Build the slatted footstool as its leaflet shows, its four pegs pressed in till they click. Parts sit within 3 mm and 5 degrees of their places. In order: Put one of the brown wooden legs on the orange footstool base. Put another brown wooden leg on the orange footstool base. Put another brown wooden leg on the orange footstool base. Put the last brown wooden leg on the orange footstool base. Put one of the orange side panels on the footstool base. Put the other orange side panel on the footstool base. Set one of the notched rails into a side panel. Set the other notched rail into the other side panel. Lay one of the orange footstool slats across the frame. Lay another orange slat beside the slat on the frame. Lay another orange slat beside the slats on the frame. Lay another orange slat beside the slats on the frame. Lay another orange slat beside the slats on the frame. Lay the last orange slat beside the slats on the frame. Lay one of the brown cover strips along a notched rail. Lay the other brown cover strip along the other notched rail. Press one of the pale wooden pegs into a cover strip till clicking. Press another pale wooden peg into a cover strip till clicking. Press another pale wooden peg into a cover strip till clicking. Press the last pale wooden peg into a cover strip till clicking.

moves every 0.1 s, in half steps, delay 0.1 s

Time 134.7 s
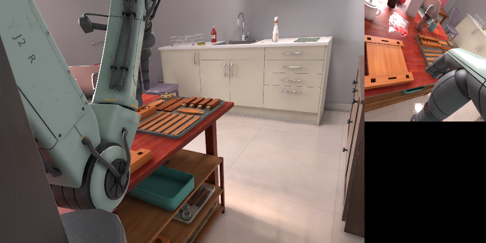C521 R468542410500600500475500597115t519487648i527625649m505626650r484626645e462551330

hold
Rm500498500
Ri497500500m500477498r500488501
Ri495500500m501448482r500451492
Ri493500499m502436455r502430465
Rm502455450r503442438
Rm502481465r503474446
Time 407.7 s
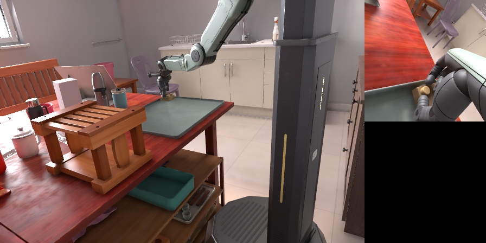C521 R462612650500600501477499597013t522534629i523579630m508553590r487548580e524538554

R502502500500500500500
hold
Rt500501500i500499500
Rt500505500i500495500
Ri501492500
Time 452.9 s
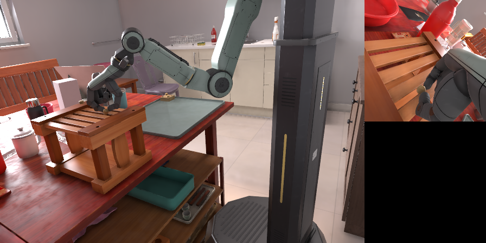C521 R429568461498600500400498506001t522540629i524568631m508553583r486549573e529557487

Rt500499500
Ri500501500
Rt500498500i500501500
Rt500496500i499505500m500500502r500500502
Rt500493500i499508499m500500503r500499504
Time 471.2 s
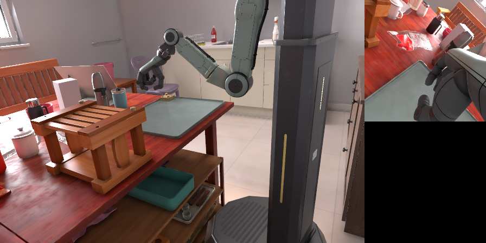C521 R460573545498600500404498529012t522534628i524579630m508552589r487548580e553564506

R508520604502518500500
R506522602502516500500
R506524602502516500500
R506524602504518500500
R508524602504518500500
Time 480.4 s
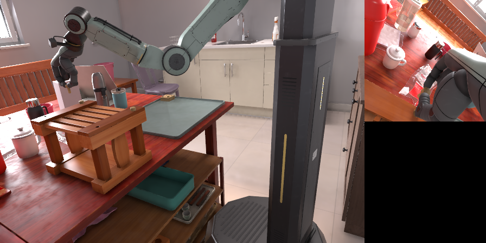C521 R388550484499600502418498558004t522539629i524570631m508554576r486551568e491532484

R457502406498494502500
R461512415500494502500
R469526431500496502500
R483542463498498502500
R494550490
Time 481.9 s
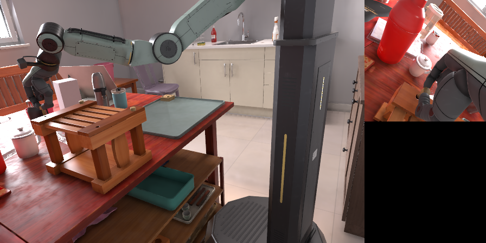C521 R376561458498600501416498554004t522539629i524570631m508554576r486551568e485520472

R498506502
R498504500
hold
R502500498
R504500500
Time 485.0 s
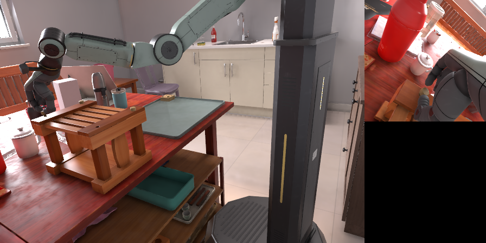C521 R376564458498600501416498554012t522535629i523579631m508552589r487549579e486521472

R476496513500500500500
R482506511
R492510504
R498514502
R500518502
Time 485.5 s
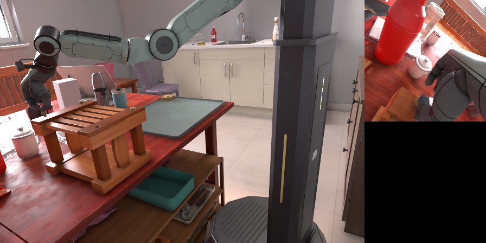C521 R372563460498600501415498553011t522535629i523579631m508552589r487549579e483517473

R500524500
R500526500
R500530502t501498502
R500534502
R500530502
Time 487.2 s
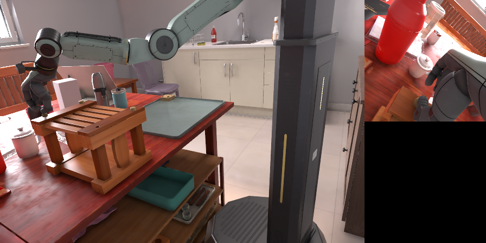C521 R372564461499600501415498553013t523533631i523579631m508552589r487549579e483517473

R524502487
R524504487t500499500
R514512491t499502498
R502516498t498503497
R500516500t499503497
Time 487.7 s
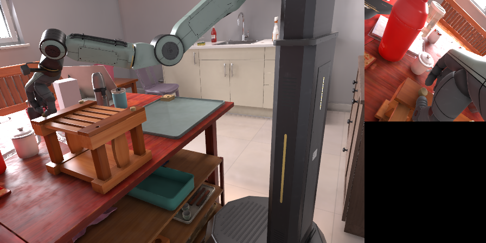C521 R377566458498600501415498553013t523533631i523579631m508552589r487549579e486522472

R500510502
hold
hold
Ri501498500
Rt500503500i501494500
Rt500507500
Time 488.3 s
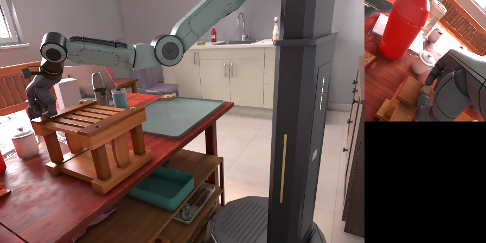C521 R377568458498600501415498553011t523535629i523578631m508552589r487549579e487522472

Rt500504500i500497500
Rt500499500i500501499
Rt500498499i500497498r500500499
Rt500500498i501495498m500500497r500500496
Rm500500496
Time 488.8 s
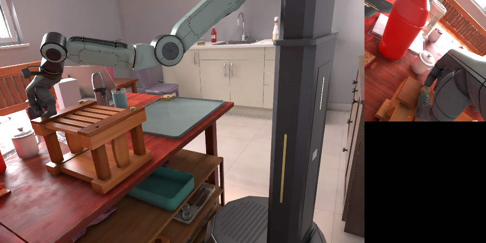C521 R377568458498600501415498553007t522537629i524574630m508552589r487549579e487522472

Rt500502499i500496499m500500496r500500496
Ri500497499m500500496r500500497
Rt500503500m500500496r500500497
R502498498i500497499m500500496r500501497
R502496500m500500496r500501497
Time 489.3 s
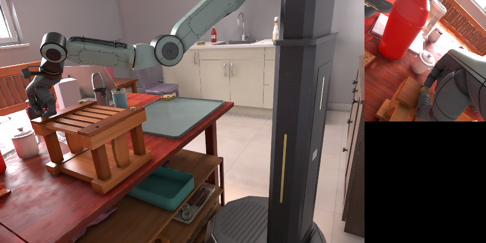C521 R377568458498600501415498553004t522538628i524571630m508552583r487549573e486522472

R500496500t500503499i500496499m500501497
R500494500i501496499r500501498
Rm500501499
Rt501504499i501495498
hold
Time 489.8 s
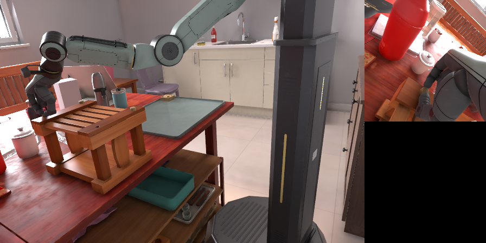C521 R377567458498600501415498553004t522539628i524570631m508553578r487551570e486522472

hold
Rt500502499i500497499
Rt500501500i500499500
Rt500499500i500501500
hold
Rt500499500i500501500
Rt500498500i500501500
Rt500496500i500503500
Rt500495500i499507499m500499503r500499503
Rt500497500m500499507r500499506
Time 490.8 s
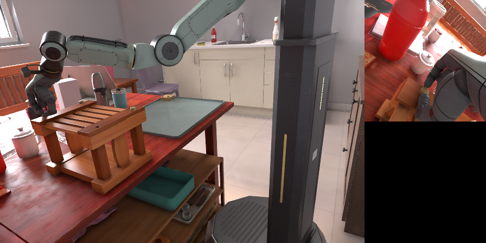C521 R377567458498600501415498553009t522536628i524574631m508553578r487551569e486522472

Rt500500501i499503500m500500507r500499507
Rt500501500m500500507r500499506
Rm500500505r500499504
hold
hold
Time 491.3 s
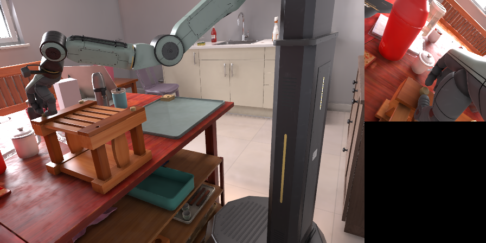C521 R377567458498600501415498553012t522535628i523578631m508552589r487548579e486522472

R500490500r500500501
R500478500t500499501i500501500
R500456500
R502438504t500499500
R513444526
R528466553
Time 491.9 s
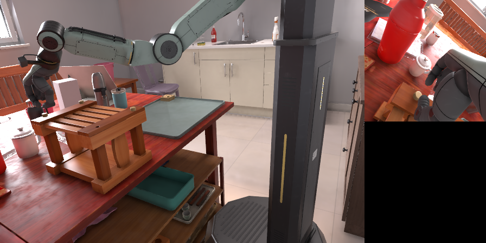C521 R377558458498600501415498553013t522534629i523579631m508552589r487548580e485521472

R539492577
R545508592
R550516596
R550518596
R550518596
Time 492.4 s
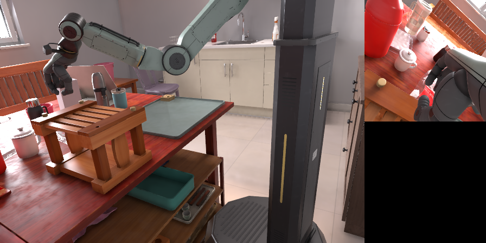C521 R387555479498600501415498553013t522534628i523579631m508552589r487548580e493533483

R547518594
R547518594
R547518594
R547518594
R547520594
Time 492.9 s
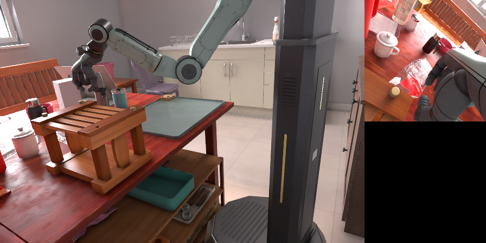C521 R401560506498600501415498553013t522534628i523579631m508552589r487548580e505545496

R547520592
R547522592
R547522594
R547522594
R547524592
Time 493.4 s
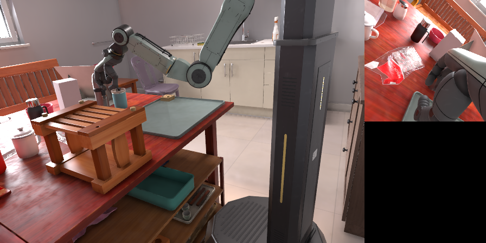C521 R414565532498600501415498553013t522534628i523579631m508552589r487548580e516552507

R547526592
R547526592
R545526592
R545528590
R547530590
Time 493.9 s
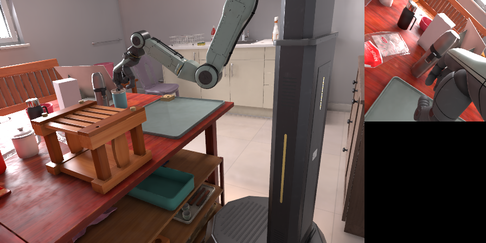C521 R427572558498600501415498553013t522534628i523579631m508552589r487548580e526555516

R547530590
R547530590500500500500
R545532590
R545532590
R545532590502500500500
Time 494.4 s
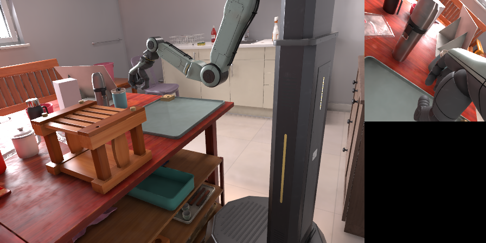C521 R440581584498600500415498553013t522534628i523579631m508552589r487548580e533556524

R547534590
R547534590
R545534590
R545534588
R545534588
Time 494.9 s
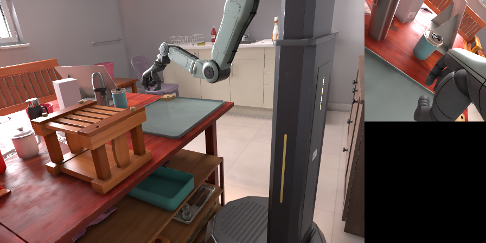C521 R453591609498600501415498553013t522534628i523579631m508552589r487548580e536554534

R545536588
R545536588
R545536588
R543534582
R532526563
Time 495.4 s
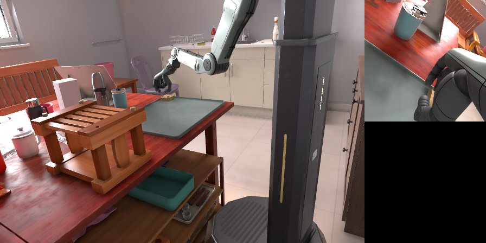C521 R465601635498600501415498553013t522534628i523579631m508552589r487548580e537547548

R522516541
R509508520
hold
hold
R500498500500498500500
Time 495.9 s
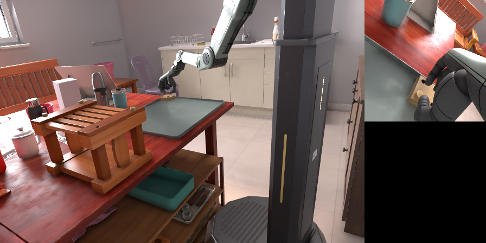C521 R471606645498600501415498553013t522534628i523579631m508552589r487548580e537543556

hold
hold
R502514498
R504526496
R502528498
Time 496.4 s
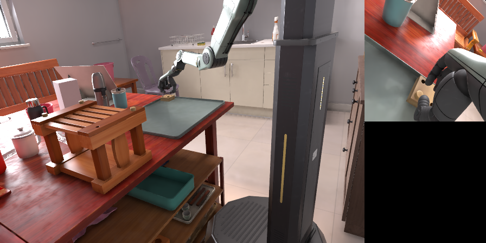C521 R471606645498600501415498552013t522534628i523579631m508552589r487548580e537542556

R500522500
R500514500
R500508500
R500504500
hold
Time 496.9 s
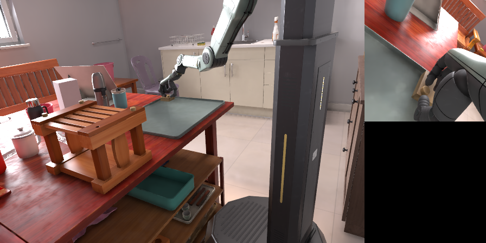C521 R471612645498600501415498552013t522534628i523579630m508552589r487548580e537542556

hold
Rt500501500i500498500
Rt500505500i500495500
Rt500508500i501492500
Rt500508500i500496500
Rt500501500i500496500
Rt500496500i500499500
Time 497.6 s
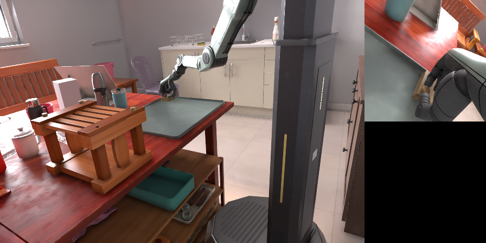C521 R471612645498600501415498552004t522540629i524573630m508552589r487548580e537542556

Rt501498499i501497499m500500498r500500498
Rt501502498i501496498m500500496r500500496
hold
Rt500504499i500496499m500500496r500500496
Ri500496499m500500496r500500497
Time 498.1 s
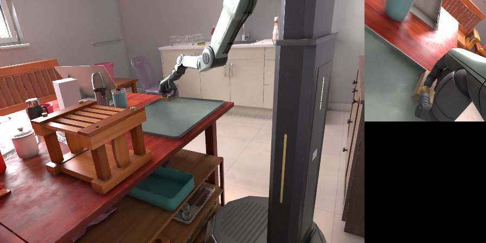C521 R471612645498600501415498552004t523538628i525571629m508552586r487548576e537542556

Rt500504499m500500496r500500497
Ri501495499m500500496r500501497
Rt501505498m500500496r500501497
R500496500r500501497
R500490500t501506498i501495498m500501497r500501497
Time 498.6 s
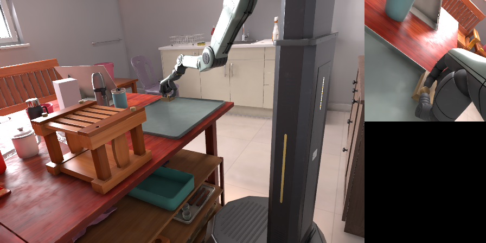C521 R471612645498600501415498552004t522538628i525570630m508553579r487549571e537542556

R500482500
R500478500
R500476500m500501499r500502499
R500476494
R495472470500498498500
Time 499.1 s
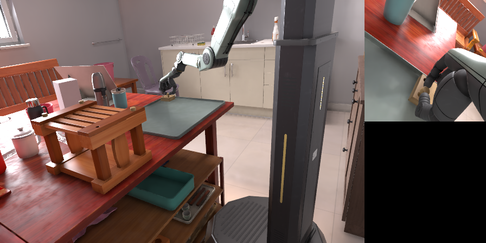C521 R471607645498600501415498552004t523539628i525570630m508554576r487551568e538543556

R490470440500494498500
R485466416500492500500
R482466405500490500500
R482466401498490500500
R480466401498490500500
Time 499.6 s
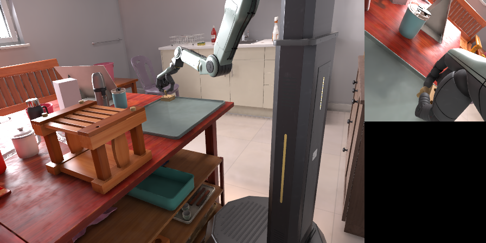C521 R468598627499600502412498547004t523539628i525570630m508554576r487552567e540551542

R480466401498490500500
R480466399498490500500
R482466399498490500500
R482468399498488500500
R480468399496488500500
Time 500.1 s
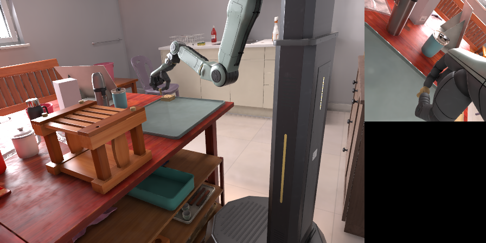C521 R464588600498600502408497539004t523539628i525570630m508554576r487552567e544559526

R480468401496490498500
R480470401498490498500
R480470397498488500500
R480470397498488500500
R482470399498490500500
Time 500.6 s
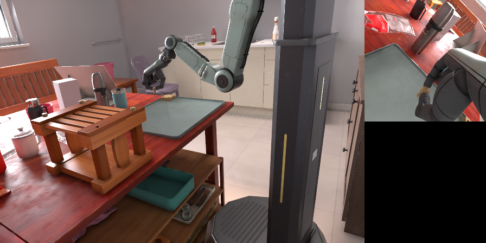C521 R459580571498600501405498530004t523539628i525570630m508554576r487552567e547562515

R480470399498490500500
R480472397498488500500
R480474397498488500500
R480474397498490500500
R482474399498490500500
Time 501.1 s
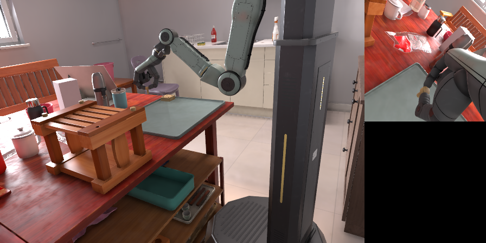C521 R454571543498600501402498520004t523539628i525570630m508554576r487552567e548563508

R482476399498490500500
R480478397498490500500
R480478397498488500500
R480478399498488500500
R482478397498490500500
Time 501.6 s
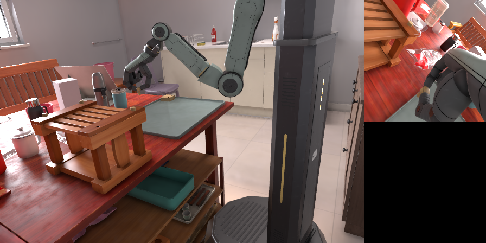C521 R449565514498600501401498510004t523539628i525570630m508554576r487552567e545563503

R482478397498490500500
R482480397498488500500
R480482397498488500500
R480482397498490500500
R480482397498490500500
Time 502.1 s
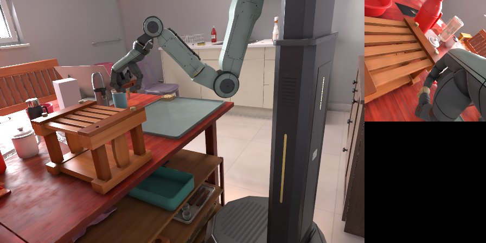C521 R444559485498600500400498500004t523539628i525570630m508554576r487552567e537561496

R482482397498490500500
R482484399500490500500
R482484397500488502500
R482484397498488502500
R482484397498490500500
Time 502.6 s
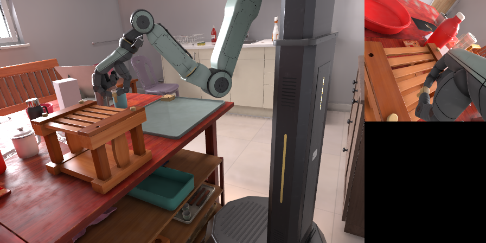C521 R439555456498600501400498490004t523539628i525570630m508554576r487552567e528557485

R482486397498490500500
R482488399498490500500
R485500411498490500500i501494497
R487514426498492502500
R492536458498496502500
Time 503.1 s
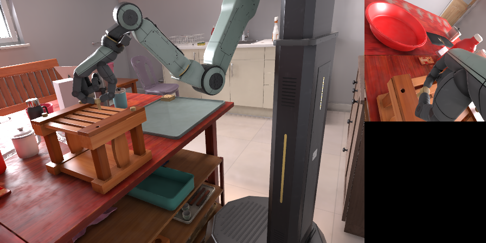C521 R434552427499600500402499481004t523539628i525570630m508554576r487552567e520550472

R498548488
R500534502
R500512504
hold
R500500500
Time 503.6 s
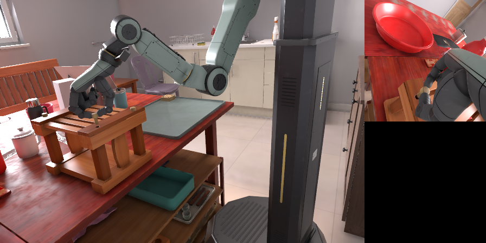C521 R433560422498600500402498479004t523539628i525570630m508554576r487552567e522551471

hold
R500502502
R500506502
R500508502498498500500
R498506502
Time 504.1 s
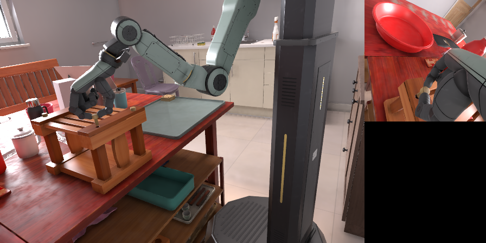C521 R433561422498600499402498479004t523539628i525570630m508554576r487552567e523551472

R498506504
R500506504
R500504500
R500502498
R502502498
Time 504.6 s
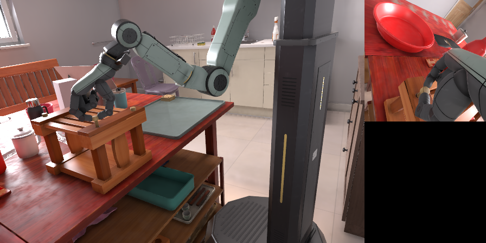C521 R433562422498600498402498478004t523539628i525570630m508554576r487552567e523552473

hold
R502502500
R502504502t501505499
R500508500
R500510500
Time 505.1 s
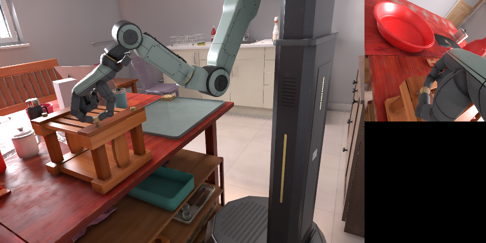C521 R433563422498600499402498478005t523539629i525570630m508554576r487552567e524552473

R502508498
R502508498
R502510498
R502512500
R500512500
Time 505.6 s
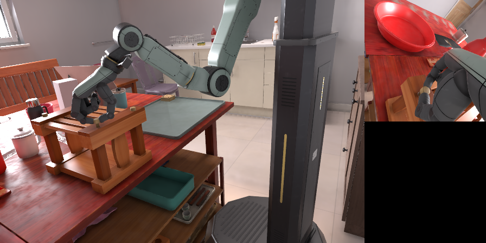C521 R433565422498600498402497478005t523539629i525570630m508554576r487552567e525553473

R500510500
hold
hold
Rt500504499i500496498
Rt500501499i500498499
